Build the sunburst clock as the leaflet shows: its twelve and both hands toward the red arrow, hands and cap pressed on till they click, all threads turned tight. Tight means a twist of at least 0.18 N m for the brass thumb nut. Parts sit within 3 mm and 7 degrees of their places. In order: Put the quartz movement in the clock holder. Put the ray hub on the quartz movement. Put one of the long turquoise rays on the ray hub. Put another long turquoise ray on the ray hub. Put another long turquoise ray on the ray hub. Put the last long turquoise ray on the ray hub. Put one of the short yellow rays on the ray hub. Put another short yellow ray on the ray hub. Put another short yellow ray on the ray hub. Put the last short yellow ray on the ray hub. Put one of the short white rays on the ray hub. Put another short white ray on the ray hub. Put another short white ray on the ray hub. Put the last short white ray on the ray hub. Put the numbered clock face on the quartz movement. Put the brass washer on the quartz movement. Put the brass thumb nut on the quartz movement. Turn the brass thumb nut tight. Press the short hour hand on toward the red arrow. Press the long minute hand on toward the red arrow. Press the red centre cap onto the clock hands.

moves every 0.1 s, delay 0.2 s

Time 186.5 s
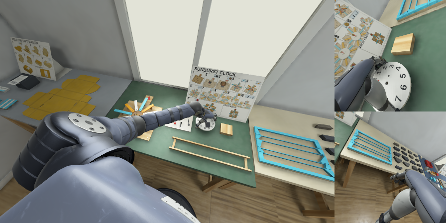C552 R642619214500600500563500578096t515488623i521606624m504606625r487607622l472604602e580600139 L563674361502600501408502461096t515518619i521383617m504382617r488384616l472388596e466619322 E539552

Lt499483505i499513505m500506502r500503501l500502502
Lt500482505i499514505m500507502r500504501
Lt499481505i499515505r500504502
L499501500t500479505i499516505r500503501l500501501
hold
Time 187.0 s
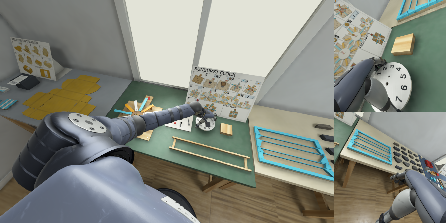C552 R642619214500600500563500578096t515488623i521606624m504606625r487607622l472604602e580600139 L563674361502600501408502461096t515518619i521385618m504384619r487387618l472391599e466619322 E539552

Lt500477505i499517505m501508502r501505502
hold
Lt499475505i499518506
L499498500
L499492500t499473505i499519506m501509502r500506502
L500490501t499472505i499520506
L501492501t499471505i499521506
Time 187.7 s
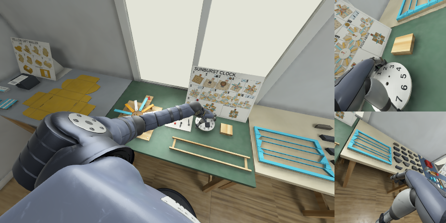C552 R642619214500600500563500578096t515488623i521606624m504606625r487607622l472604602e579600139 L562674360501600501408502461096t515517619i521385618m504385619r488388619l472391599e465619322 E539552

Lt499470505i499522506m501510502r501507502
hold
Lt499471505
Lt498472505m501509502
Lt498473505i498521506
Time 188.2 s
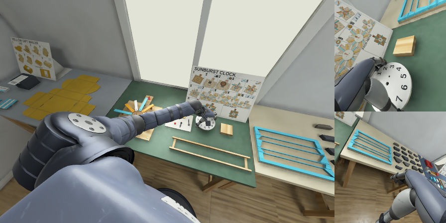C552 R642619214500600500563500578096t515488623i521606624m504606625r487607622l472604602e580600139 L562671361501600501408502461096t516517620i521385618m504385619r487388619l472391599e465618322 E539552

L501499500t497475505r501506502
Lt497477505i498520506m501508502
Lt497478505i499519506
Lt497479505i499518506m501507502
Lt498480504i499517505
L499498500t498481504i498516505m501505501r501505502
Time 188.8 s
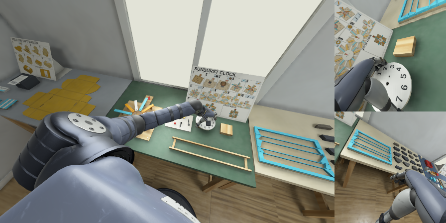C552 R642619214500600500563500578096t515488623i521606624m504606625r487607622l472604602e579600139 L563671361501600501408502461096t515518620i521385618m504385619r487388619l472391599e465618322 E539552

L494490502t499482505i498515505
L486482506t499482505i498516505r501506502
L472480513499500500500t499480505i499517505m500506501r501505502
L460483519r501504501
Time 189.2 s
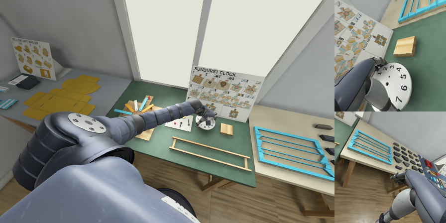C552 R641619214500600500563500578096t515488623i521606624m504606625r487607622l472604602e579600139 L562669361501600501408502461096t514518619i521386619m504385619r487388619l472391599e464618323 E539552

L454486521499501499500
L452490520498501499500i498516505
L451492519t500480505r501505502
L452493518499501500500
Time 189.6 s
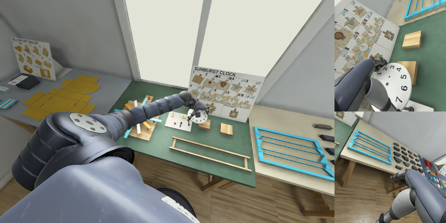C552 R642619214500600500563500578096t515488623i521606624m504606625r487607622l472604602e580600139 L547662368502600500408502461096t514519619i521386619m504385619r488388619l472391599e451614326 E539552

L451494516499501500500
L450495514498501500500
L449496511i498517505r501503501
L449496509
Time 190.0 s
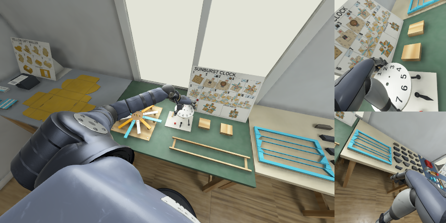C552 R642619214500600500563500578096t515488623i521606624m504606625r487607622l472604602e579600139 L526659375503600498407502462096t515519619i521386619m504385619r488388619l472391599e434608328 E539552

L448497506499500500500
L448497503498501499500
L448498500
L448499498498500500500
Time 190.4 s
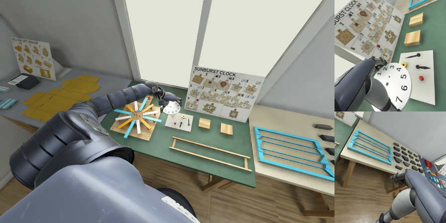C552 R642619214500600500563500578096t515488623i521606624m504606625r487607622l472604602e580600139 L504657379503600497407501463096t515519619i521386619m504385619r488388619l472391599e418599325 E539552

L448499496498500500500
L448499494
L449500492499501500500i499518505m501505501r501504501
L452501491e479481482
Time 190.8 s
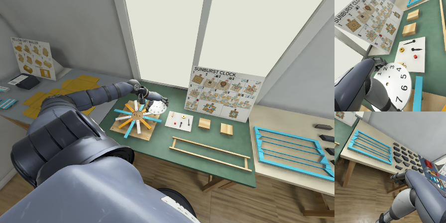C552 R642619214500600500563500578096t515488623i521606624m504606625r487607622l472604602e580600139 L482657378504600494407502463096t515519619i521386619m504385619r488388619l472391599e403586321 E539552

L452502490498501500500e482499474
L454503489r500506502e484507471
L465506491
L479509494
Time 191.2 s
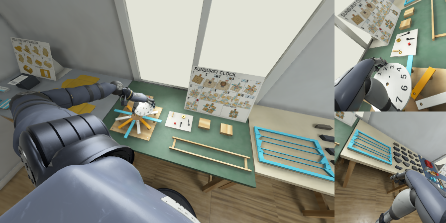C552 R642619214500600500563500578096t515488623i521606624m504606625r487607622l472604602e579600139 L461657375505600494407502464096t515519619i521386619m504385619r488388619l472391599e394578313 E539552

hold
L498502500499500501500
hold
hold
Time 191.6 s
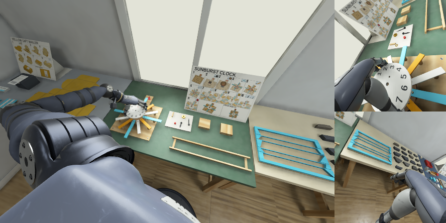C552 R642618214500600500563500578096t515488623i521606624m504606625r487607622l472604602e580600139 L451659372505600493407502465096t515519619i521386619m504385619r487389619l472391599e391581306 E539552

hold
hold
L501505500
L501510500500499501500
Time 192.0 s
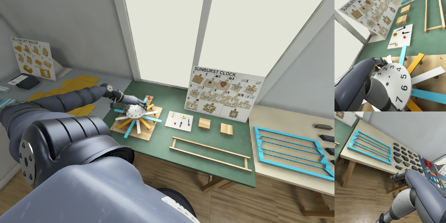C552 R642618214500600500563500578096t515488623i521606624m504606625r487607622l472604602e580600139 L451659372504600492406501465096t515519619i521386619m504385619r487389619l472391599e391580307 E539552

L501512499
L501511500
L500510500
L500508500t498480505i498519505r502505502
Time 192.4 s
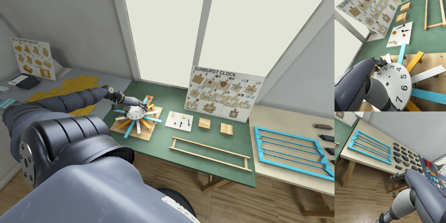C552 R642618214500600500563500578096t515488623i521606624m504606625r487607622l472604602e580600139 L451662372503600492407500464096t515519619i521386619m504385619r487389619l472391599e392582307 E539552

L500507499
L500507499
Lr501504501
hold
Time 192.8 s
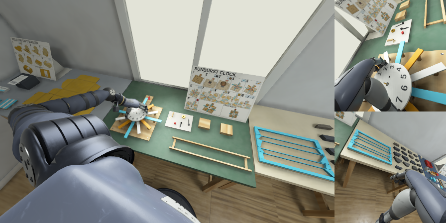C552 R642618214500600500563500578096t515488623i521606624m504606625r487607622l472604602e580600139 L451666372503600492407500464096t515519619i521386619m504385619r488389620l472391599e393584307 E539552

hold
Lr501507502
L500501500499500500500t498485504i498514504m501503500r501505502
Lt500495502i499505502m500501500r500502501
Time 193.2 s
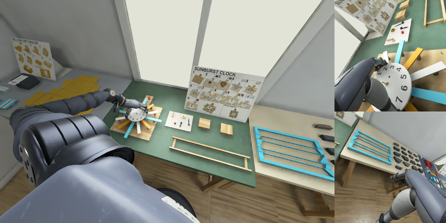C552 R642618214500600500563500578096t515488623i521606624m504606625r487607622l472604602e580600139 L451667372504600493407501464096t514519619i521386619m504385619r488388619l472391599e393585307 E539552

Lt500501500i500499500m500499500r500499500l500499499
Lt499502499i500498499m500498499r500498498l500498498
L500501500t500503498i500497498m500497498r500497498l500496497
Lt500504497i500497497m500496496r500496497l500496497
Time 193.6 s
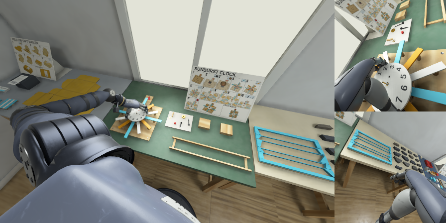C552 R642618214500600500563500578096t515488623i521606624m504606625r487607622l472604602e580600139 L451667372504600492407501464096t515520619i521385618m504384619r488387619l472392600e393586307 E539552

Lt500508495i500494495m500494496r500493495l499488489
Lt497506496i500496497m500496498r500491493l499491491
Lt500504497l499493494
Lt501501499r500497497
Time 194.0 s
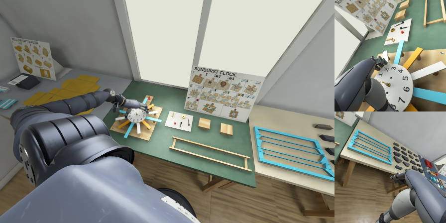C552 R642618214500600500563500578096t515488623i521606624m504606625r487607622l472604602e580600139 L451667372504600492407501464096t515525616i521381615m504380615r488383616l472387596e393586307 E539552

Ll500500501
hold
hold
Rm500499500 Lr500500501
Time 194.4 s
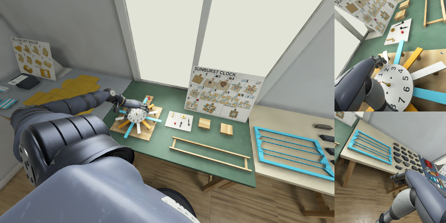C552 R642618214500600500563500578096t515488623i521606624m504606625r487607622l472604602e580600139 L451667372504600492407501464096t514529613i521378613m504377615r488376610l471380590e393585307 E539552

Ri498500500m500485500r500492501l500498501
Ri496500500m500453485r500462496l502480507
Ri495500500m501444465r502437471l505448498
Rm502457453r502445450l507438471
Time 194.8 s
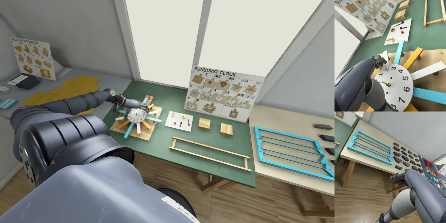C552 R642618214500600500563500578096t515488623i520606624m504597625r487602622l472603603e580600139 L451667372504600492407501464096t515529613i521378613m504377615r488376611l471382591e393585307 E539552

Ri498500500m502481463r502472451l505457452
Rm501495482r501495472l502486460
Rm501499494l501499484
Rr500501497l501500498
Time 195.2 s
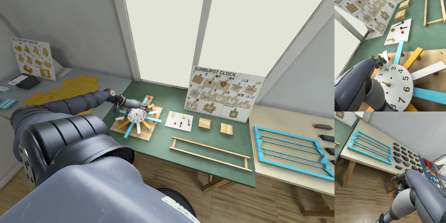C552 R642618214500600500563500578071t515488623i516604624m506544577r489540572l479537570e580600139 L451667372504600492407501464096t515529613i521378613m504377615r488377611l471382591e393585307 E539552

Rt500508501i500492501r500500498l500500498 L500495500
Rt500512501i500489501l500501497 L500486500
Rt500513501i500488501 L500477500e493482501
Rt500511498i499487492 L500471499
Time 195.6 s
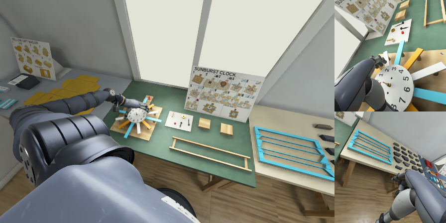C552 R642618214500600500563500578065t515492624i516600625m507544574r490540566l479538561e580600139 L451666372504600492407501464096t515529613i521378613m504377615r488377611l471382591e393585307 E539552

Rt500511491i500486486 L502467493501505500500
Rt501513483i501487483 L505463481502512500500
Rt500510485i501490489 L508461470502518500500e492505478
Rt500511490i501490496 L510460463502522500500e495517474
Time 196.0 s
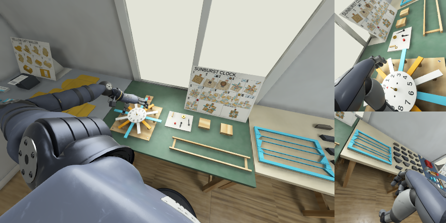C552 R642618214500600500563500578039t516508620i515581615m507544574r490540566l479539560e580600139 L452653370504600493405501468096t515529613i521378613m504377615r488377611l471382591e390578306 E539552

Rt501511496 L511460460503524500500e499520477
Rt501510499i500495500 L512460459503525500500e500515483
Rt501502500i501496500 L511462462502524501500
Rt500499500 L510466466502521501500
